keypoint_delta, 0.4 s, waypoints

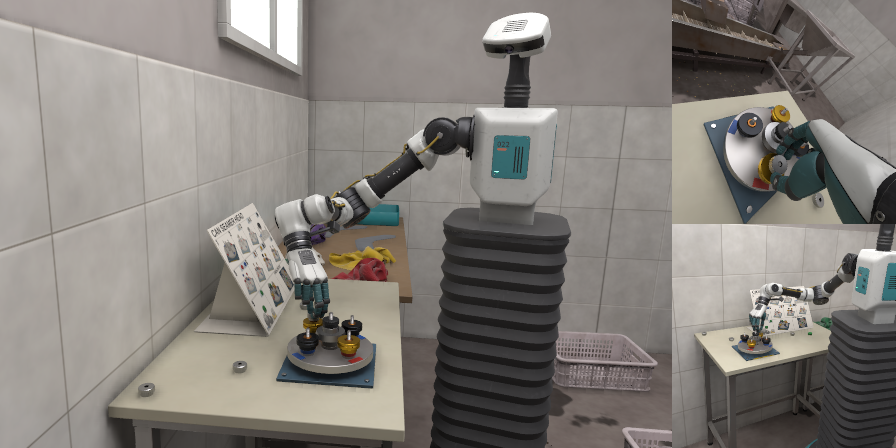R -41 423 1099, 0 100 0, 43 0 -90, 26, tips 15 26 124, 24 68 125, 6 67 125, -10 41 66, -22 39 59. Base. Camera 1379, 0 20 98, 100 -2 0

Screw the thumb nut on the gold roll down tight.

R498507498499500479505500521t500506499i499498500m499497499r500500499l500501499 B500500500
